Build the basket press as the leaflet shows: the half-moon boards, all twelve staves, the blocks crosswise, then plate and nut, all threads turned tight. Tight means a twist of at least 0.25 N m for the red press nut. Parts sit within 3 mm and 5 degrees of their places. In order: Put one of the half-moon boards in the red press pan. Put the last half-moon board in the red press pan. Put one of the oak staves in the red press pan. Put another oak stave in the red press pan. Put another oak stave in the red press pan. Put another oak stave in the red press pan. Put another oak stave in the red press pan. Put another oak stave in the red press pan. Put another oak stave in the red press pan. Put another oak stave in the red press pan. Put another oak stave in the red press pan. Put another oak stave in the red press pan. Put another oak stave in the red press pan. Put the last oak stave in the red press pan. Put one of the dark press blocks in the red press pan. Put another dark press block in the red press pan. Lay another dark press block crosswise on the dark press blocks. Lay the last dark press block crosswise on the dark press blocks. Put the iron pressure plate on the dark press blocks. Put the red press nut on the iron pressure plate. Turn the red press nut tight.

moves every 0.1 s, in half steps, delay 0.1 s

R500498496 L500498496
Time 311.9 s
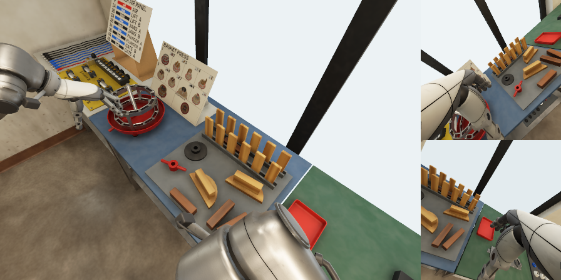C551 R523621276500600500581500558104t509490633i525612635m507613635r489613631e553577189 L418615361500600500419500442104t509510633i525388635m507387635r489387631e330615322

hold
Lr499511501
Lr499545493
Li501500500r500563468
Lr501551444
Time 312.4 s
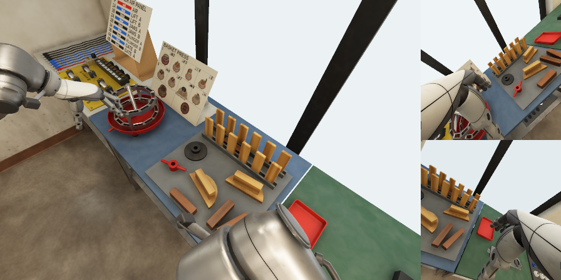C551 R523621275500600500581500558104t509490633i525612635m507613635r489613631e553577189 L418615361500600500419500442104t509510633i525388635m507387635r487421628e330615322

Lr502522451
hold
hold
Lr500500498
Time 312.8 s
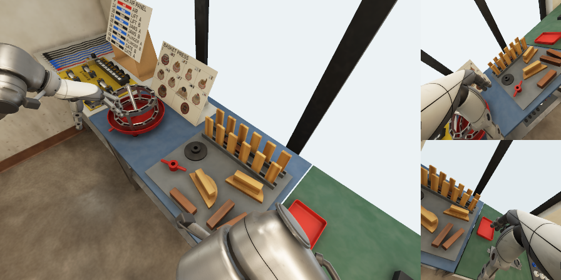C551 R523621275500600500581500558104t509490633i525612635m507613635r489613631e553577189 L418615361500600500419500442104t509510633i526388635m507387635r489457573e330615322

B503502501
B511507505
B523514510
B534520515
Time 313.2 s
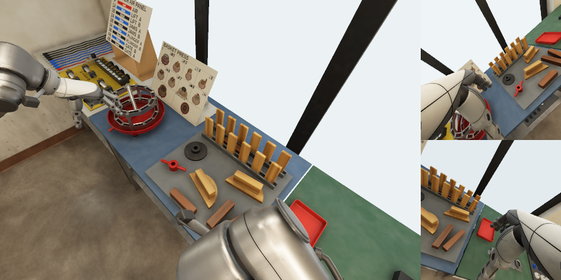C551 R523621277500600500581500559104t509490633i525612635m507613635r489613631e553577192 L417614362500600500419500441104t509510633i526388635m507387635r489457572e330615323

B543526519
B549530521
B552532522
B552532523
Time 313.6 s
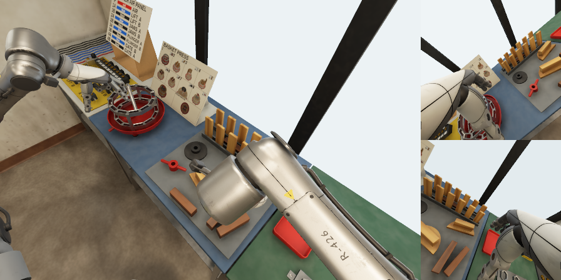C551 R527621305500600500577500563104t509490633i525612635m507613635r489613631e561577217 L416615384500600500423500437104t509510633i526388635m507387635r489457571e331615337

B550531522
B545529520
B539524517
B529518513
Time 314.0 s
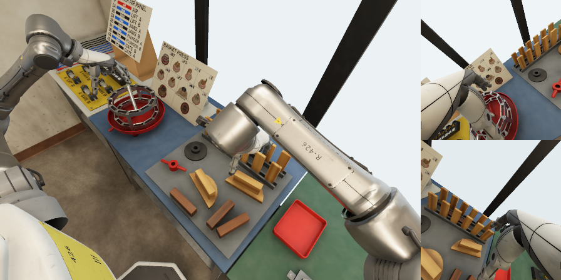C551 R528622336500600499573501568104t509490633i525612635m507613635r489613631e568577250 L413616408500600499427499432104t509510633i526388635m507387635r489457571e330616355

B518511508
L499492488
hold
hold
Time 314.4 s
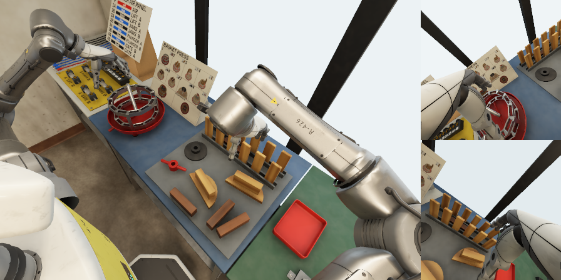C551 R528621345500600499572500570104t509490633i525612635m507613635r489613631e570576263 L411615414500600500428500431104t509510633i526388635m507387635r489457571e330616362

hold
hold
hold
L500498498
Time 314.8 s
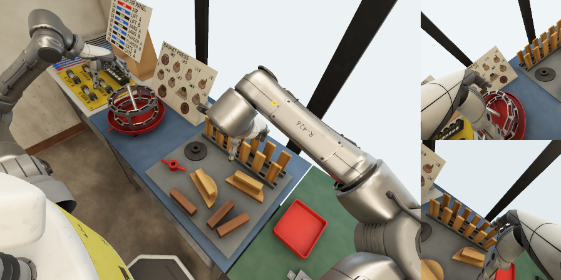C551 R528621344500600500572500570104t509490633i525612635m507613635r489613631e570577263 L411615413500600500428500431104t509510633i526388635m507387635r489457571e330615362

hold
hold
hold
R504498494
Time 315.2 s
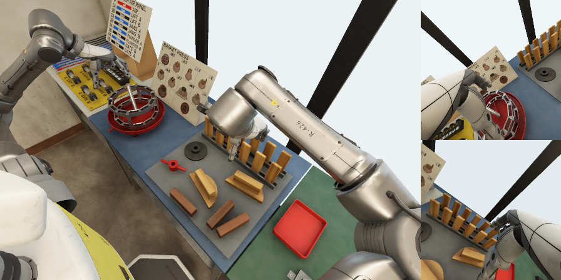C551 R528621344500600500572500570104t509490633i525612635m507613635r489613631e570577263 L411615413500600500428500431104t509510633i526388635m507387635r489457571e330615362

R522500475
R543498451
R562498432
R571498421
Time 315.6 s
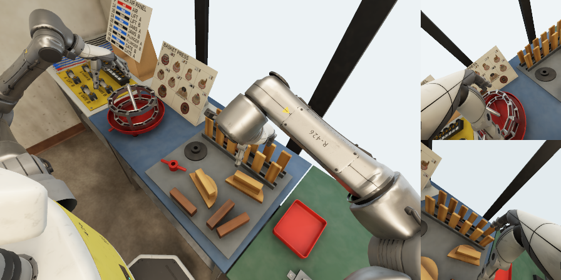C551 R534621338500600500572500570104t509490633i525612635m507613635r489613631e573577257 L411615414500600500428500431104t509510633i526388635m507387635r489457571e330615362

R575498419
R575498421
R573498421
R573498421
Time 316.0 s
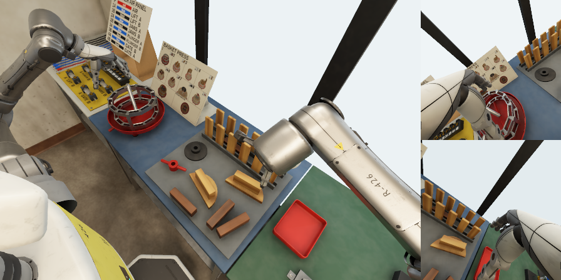C551 R550621321500600500572500570104t509490633i525612635m507613635r489613631e580578234 L411615413500600500428500431104t509510633i526388635m507387635r489457571e330616362

R573498419
R575500419
R575498419
R575500421
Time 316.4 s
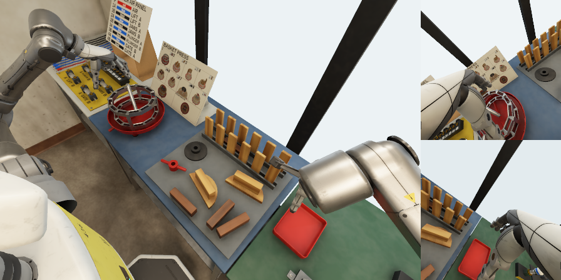C551 R565621305500600500572500570104t509490633i525612635m507613635r489613631e581579210 L411615413500600500428500431104t509510633i526388635m507387635r489457571e330616362

R573498421
R573498421
R573500419
R571500421
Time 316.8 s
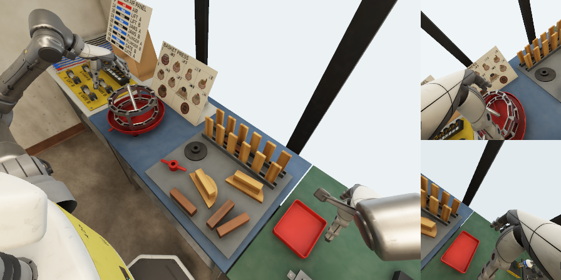C551 R579621291500600500572500570104t509490633i525612635m507613635r489613631e577578187 L411615413500600500428500431104t509510633i526388635m507387635r489457571e330616362

R560498434
R547498451
R526500474
R507500490
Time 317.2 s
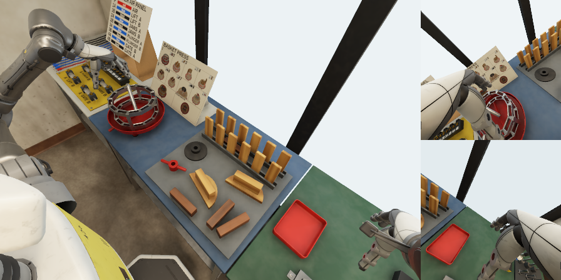C551 R593621277500600500572500570104t509490633i525612635m507613635r489613631e570576173 L411615413500600500428500431104t509510633i526388635m507387635r489457571e330616362

hold
hold
R498498498
hold
R498498498
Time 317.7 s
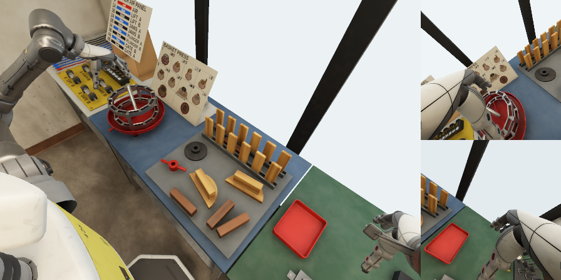C551 R593621276500600500572500570104t509490633i525612635m507613635r489613631e569576172 L411615413500600500428500431104t509510633i526388635m507387635r489457571e330615362

hold
R498498496
hold
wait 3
L502502498500504500500
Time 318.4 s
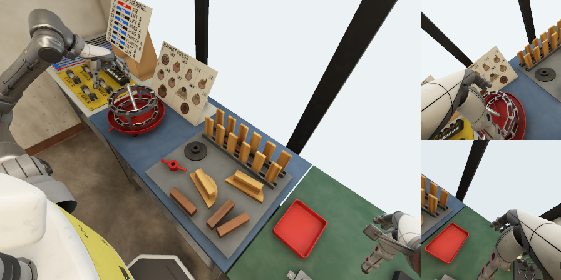C551 R593621276500600500572500570104t509490633i525612635m507613635r489613631e569576171 L411615413500600500428500431104t509510633i526388635m507387635r489457571e330615362

L508508496498508500500e508506507
L516516493498514502500e513514511
L525522490498520502500e521518517
L533528490496528502500e525522520
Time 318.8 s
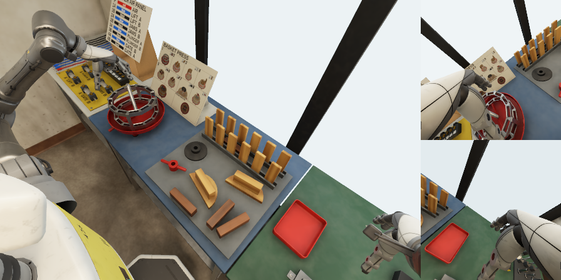C551 R593621276500600500572500570104t509490633i525612635m507613635r489613631e569576171 L413617413499600499424499435104t509510633i526388635m507387635r489457571e331617363

L543534485496536502500e534528526
L553536483496542502500e540534530
L565536476496548500500e550532535
L574538471498554500500e559532538
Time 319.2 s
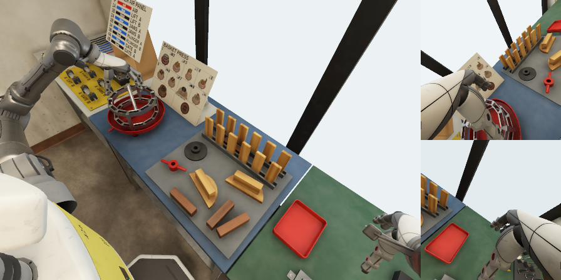C551 R593621276500600500572500570104t509490633i525612635m507613635r489613631e569576171 L421623411497600497412496452104t509510633i526388635m507387635r489457571e338623368

L586538465500562500500e567532542
L596532458502568498500e577530545
L603526449504574496500e591526548
L611522441506578494500e597520548
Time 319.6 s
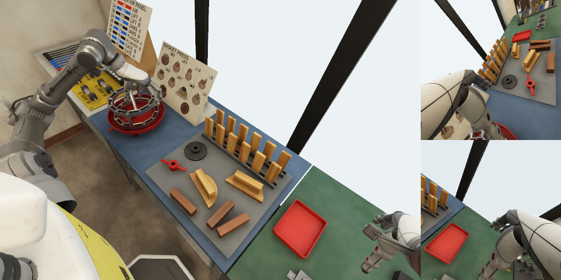C551 R593621276500600500572500569104t509490633i525612635m507613635r489613631e569576171 L437631405494600498401494492104t509510633i526388635m507387635r489457571e352628377

L614516433507584492500e605510548
L613508423509588491500e613498547
L611502415511590491500e619488545
L607496411511590491500e623476540
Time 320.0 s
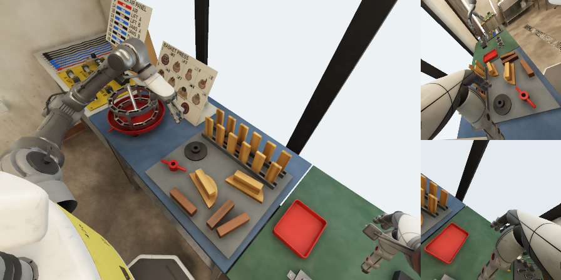C551 R593621276500600500572500569104t509490633i525612635m507613635r489613631e569576171 L464636391499600506417496555104t509510633i526388635m507387635r489457571e374630387

R498498498 L598492408511590491500e622464534
L588490404513590491500e622454526
L578488405513588491500e617448519
L566488408512586493500e611436513
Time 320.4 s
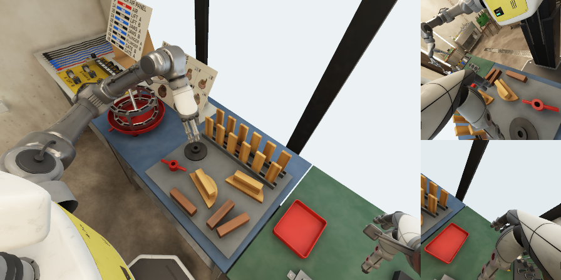C551 R593621276500600500572500569104t509490633i525612635m507613635r489613631e569576171 L486635372510599513468491594104t509510633i526388635m507387635r489457571e399622394

L553490413512582497500e609428505
L541490419512576499500e600428498
L532490428510570501500e590422492
L522492438510562503500e577424489
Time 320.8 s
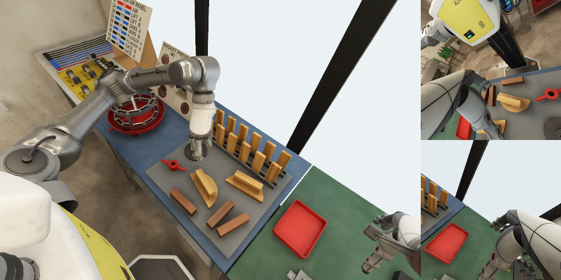C551 R593621276500600500572500569104t509490633i525612635m507613635r489613631e569575171 L498633354520597513526482595104t509510633i526388635m507387635r489457571e422608396

Re504506508 L515494449508556505500e569430484
L509494457506550506500e563434480
L504494466506542506500e549442481
L500496474506534506500e545448479
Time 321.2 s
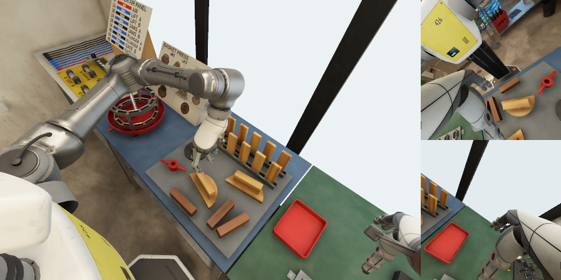C551 R593621276500600500572500569104t509490633i525612635m507613635r489613631e569576171 L503632343521597510564478574104t509510633i526388635m507387635r489457571e436592393

L499496480506528506500e535456482
L497496486504522506500e527464484
L497498490502514504500e517476489
L498498496500508502500e510486493
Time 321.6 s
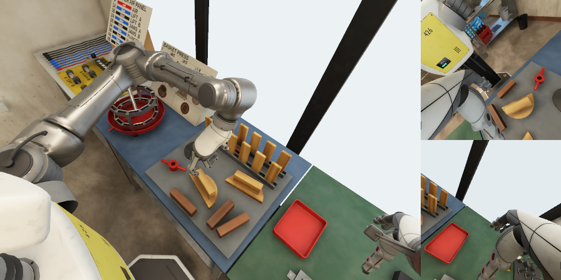C551 R593621276500600500572500569104t509490633i525612635m507613635r489613631e569576171 L503632338519598511578478559104t509510633i526388635m507387635r489457571e444582389

Le504496498
hold
hold
hold
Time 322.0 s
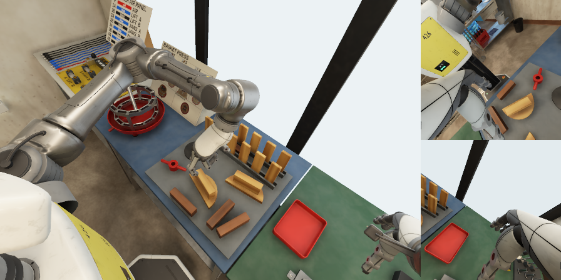C551 R593621276500600500572500570104t509490633i525612635m507613635r489613631e569576171 L503632337518598510581479554104t509510633i526388635m507387635r489457571e445580388

hold
hold
L494498498
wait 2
L496498500
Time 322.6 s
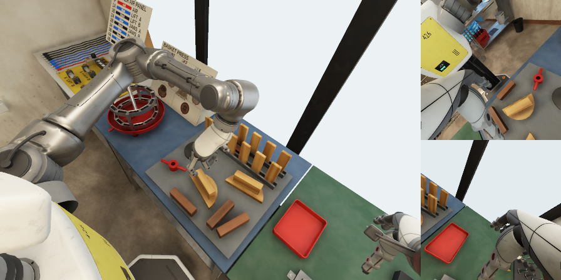C551 R593621276500600500572500570104t509490633i525612635m507613635r489613631e569576171 L503632337518598510581479554104t509510633i526388635m507387635r489457571e444580388

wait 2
L496530500t501495501i500504501m500503500
L496564500t501492501i500507501m500507500
L498592502502500500500t502490500i500509500m500509500
L498602502t502490500i500510500m500510500
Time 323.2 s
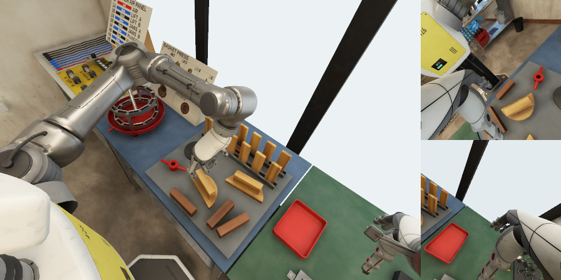C551 R593621276500600500572500570104t509490633i525612635m507613635r489613631e569576171 L503638337518598510581480554098t509505634i526392636m506391635r489457571e444584389

L496608500t502490500i500510500m500510500e506566502
Re504506504 L496604500t502490500i500510500m500511500e504562500
L496586500t502490500i500510500m500511500
L496564500t502490500i500510500m500511500
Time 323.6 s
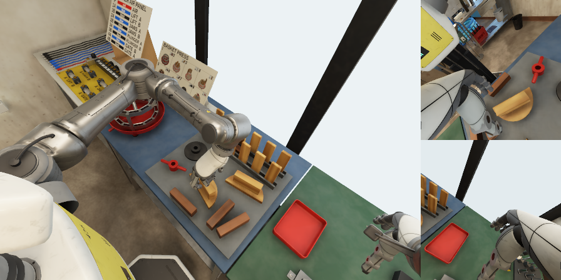C551 R593621276500600500572500570104t509490633i525612635m507613635r489613631e569576171 L503661338517598511581480554071t512492634i526406636m506404635r489457571e445598389

L496536500t501491500i500510500m500510500
Lt500493499i500503499m500504499r500500499
Lt500502500i500501500m500501500r501500500
Lt500501500i500501500m500502500r501500500
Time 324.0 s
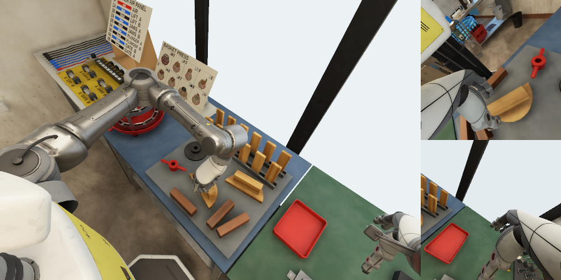C551 R593621276500600500572500570104t509490633i525612635m507613635r489613631e569576171 L503670338518598511581479554048t514480634i526417635m506416635r489457571e445604389

Lt500496500i500503500r500499500
Lt501483497i499509498m500508498r499500497
L496510500t500499500i500503500m500502500r499500500
L496528498t500501501i500504501m500503501
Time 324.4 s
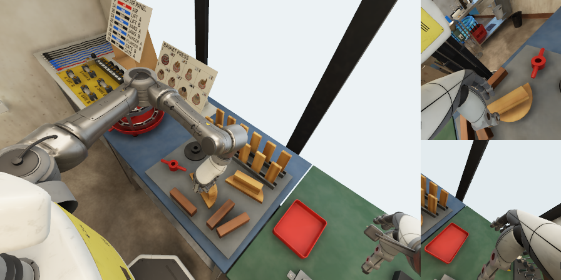C551 R593621276500600500572500570104t509490633i525612635m507613635r489613631e569576171 L503670338518598511581479554034t515472633i525423634m506422634r489456570e445604389

L494542498t500501502i500502501m500503501r500500502
L494542500t500498501i500505500m500504500
L496532500t501496500i500506500m500505500
L498514500t501495500i500506500m500505500
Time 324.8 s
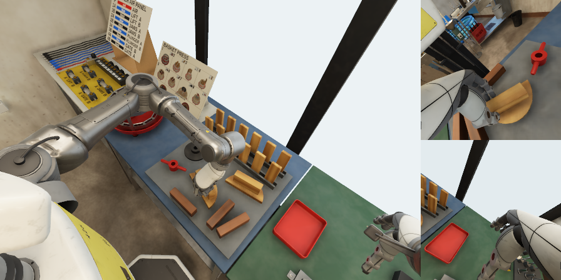C551 R593621276500600500572500570104t509490633i525612635m507613635r489613631e569576171 L503678338518598511581479554033t514474634i525426636m506425635r489456571e445609389

Lt501495500i500506500m500505500
Lt500499500i500501500m500505500
Lt501490497i499505498m500504498r500500499
Lt502477493i498511496m500508496r500500497
Lt504466487i498516494m500514493
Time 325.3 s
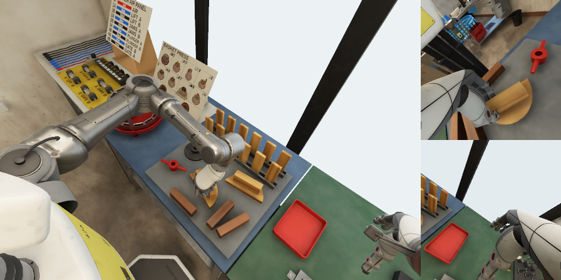C551 R593621276500600500572500570104t509490633i525612635m507613635r489613631e569576171 L503679338518598511581479554026t515472634i525430636m506430636r489456571e445610389

Lt503467487i498517494r500500497
Lt503467487m499515494r500500497
Lt503468488r500500497
Lt503468488r500499497
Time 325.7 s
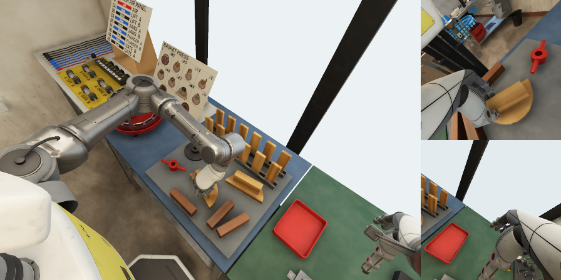C551 R593621276500600500572500570104t509490633i525612635m507613635r489613631e569576171 L503679338518598511581479554023t515469634i526431635m507430635r489456568e445610389

L496484500t503468488r500499497
L494458502t503468487r500499497
L485434517500494500500t503468487r500499497
L468424540500482500500t503468488e451444525
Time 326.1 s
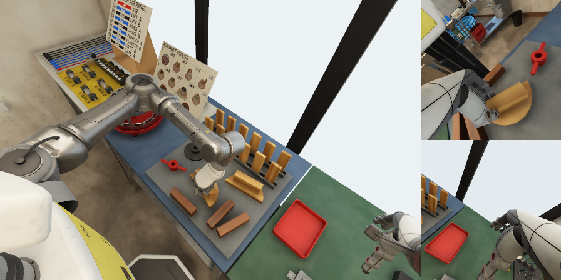C551 R594621276500600500572500570104t509490633i525612635m507613635r489613631e569576171 L502676338518598510581479554023t515469634i525431635m506430635r489455563e445608389

Re500494502 L450428561500472502500t503468488r500499498
L439440574500468502500t503468488r500499499
L433452582500464502500t503468488
L433458584500462504500t503468488
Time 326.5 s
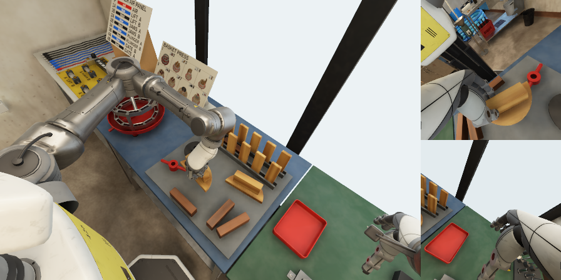C551 R593621276500600500572500569104t509490633i525612635m507613635r489613631e569575171 L494661349516598513571480567023t515469634i525431635m506430635r489454561e430597395

L435458584500464504500t503468488
L435458582500464502500t503468488
L433456584500462502500t503468488e404462498
L431456584500462504500t503468488e415464493
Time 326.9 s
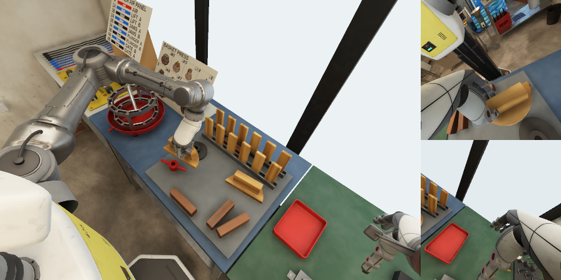C551 R593621276500600500572500570104t509490633i525612635m507613635r489613631e569575171 L482654365511598516554481582023t515469634i525431635m506430635r489454560e407590398

L433456582500464504500t503468488e421468489
L435458582500464504500t503468488e429472486
L435458582500464502500t503468488e435474484
L435458584500464502500t502468488e439474482
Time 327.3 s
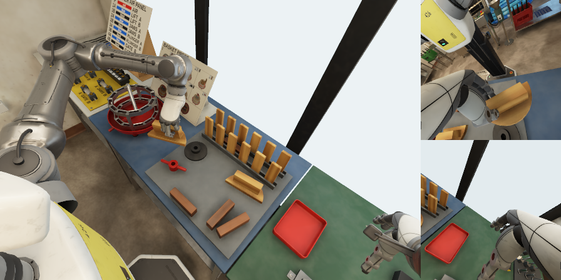C551 R593621276500600500572500570104t509490633i525612635m507613635r489613631e569575171 L468645383505598517529482594023t515469634i525431635m506430635r489454560e389583395

L433458582500464502500t502468487
L433458582500464504500t502468487
L435458582500464504500t502469488
L435458582498462502500t502469488
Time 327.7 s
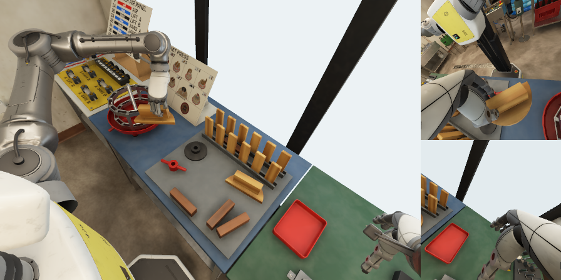C551 R593621276500600500572500570104t509490633i525612635m507613635r489613631e569575171 L452636403498599517500483599023t515469634i525431635m506430635r489454560e376578391

L435456582500462502500t502469488
L435456584500464502500t502469488
L435456582500464504500t502469488
L435458582500464504500t502469488e504492500
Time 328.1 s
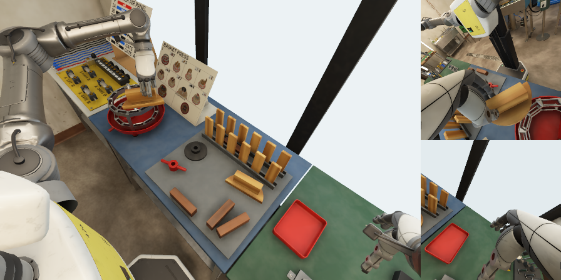C551 R593621276500600500572500570104t509490633i525612635m507613635r489613631e569575171 L438627421493599514474485595023t515469634i525431635m506430635r489454560e369576388

L437464582500464502500t502469488e512492503
L437474582500464502500t502469488e518498507
L435486584500462502500t502469488e527506512
L433494586500462504500t502469488e541510519
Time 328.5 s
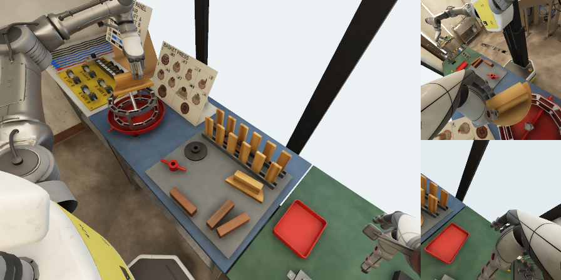C551 R593621276500600500572500570104t509490633i525612635m507613635r489613631e569575171 L424620439489599510450486585023t515469634i525431635m506430635r489454560e370574388

L435506584500464504500t502469488e556516525
L441520578500466502500t502469488e568520526
L456546559500474502500t502469488
L474576536502484504500t502469488
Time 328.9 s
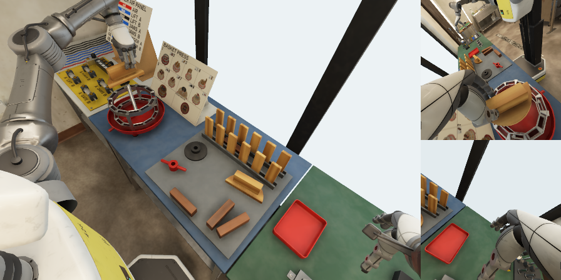C551 R593621276500600500572500570104t509490633i525612635m507613635r489613631e569575171 L412621455487599505431487571023t515469634i525431635m506430635r489454560e380577392

L487588515502492504500t502469488
L496578502t502469488
L500550496t502469488
L502520494t502469488
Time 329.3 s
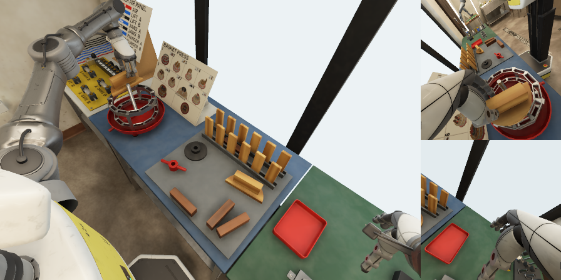C551 R593621276500600500572500570104t509490633i525612635m507613635r489613631e569575171 L406639462486599503423487563023t515469634i525431635m506430635r489454560e383585394

Lt501469488
Lt501469488
Lt501469488
Lt501469488
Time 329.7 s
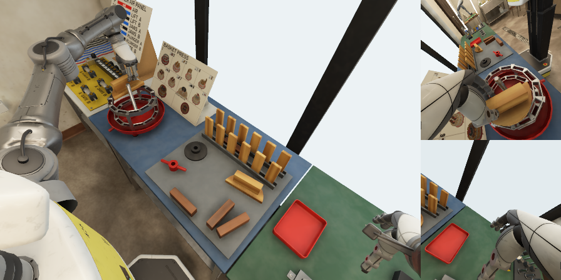C551 R593621276500600500572500570104t509490633i525612635m507613635r489613631e569575171 L406642462485599504423486563023t515469634i525431635m506430635r489454560e382587394

Lt501469488
L502494494t501469488
L503494492t501469488
Lt501469488
Lt501469488
Lt501469488
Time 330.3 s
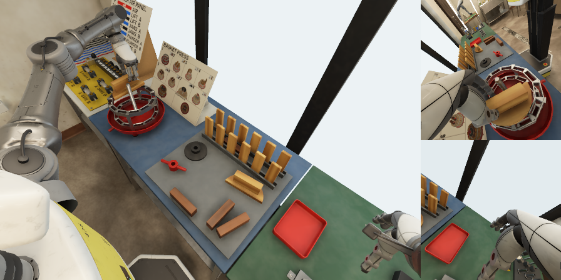C551 R593621276500600500572500570104t509490633i525612635m507613635r489613631e569575171 L407642462485599504423486563023t515469634i525431635m506430635r489454560e381586394

Lt501469488
L501500486498498502500t501469488
L504504470498498504500t501469488
L504514468498498504500t501469488
L501526478t501469488e488502497
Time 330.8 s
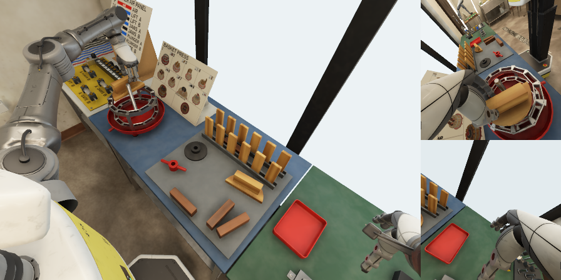C551 R593621276500600500572500570104t509490633i525612635m507613635r489613631e569575171 L407642460484599503423486562023t515469634i525431635m506430635r489454560e378586393

L501540490t501469488
L502552496t501469488
L500566498t501469488
L498574496t501469488
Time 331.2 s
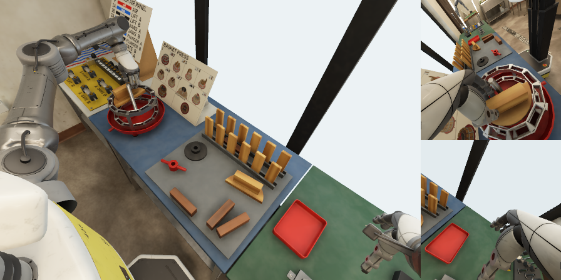C551 R593621276500600500572500570104t509490633i525612635m507613635r489613631e569575171 L408650457483599503423485562023t515469634i525431635m506430635r489454560e375588392

L498568496t501469488
L500552496t501469488
L500538496t501469488
L502532496t500469488
